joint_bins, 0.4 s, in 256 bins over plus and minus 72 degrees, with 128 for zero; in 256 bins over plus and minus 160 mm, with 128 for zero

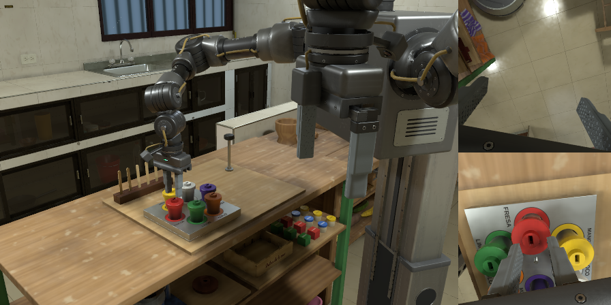R joints 81 46 -108 105 -68 -12 -70, 461 -329 125, 0 0 -100, 61 -79 0, 31. L joints -11 136 18 124 -63 37 145, 381 424 490, 0 0 -100, 0 100 0, 110. Torso joints 933. Base. Camera 618 836 677, -26 -90 -35, -96 27 0

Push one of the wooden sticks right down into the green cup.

133 146 129 124 126 135 110 50 128 128 128 128 128 128 128 255 128 128 128 128
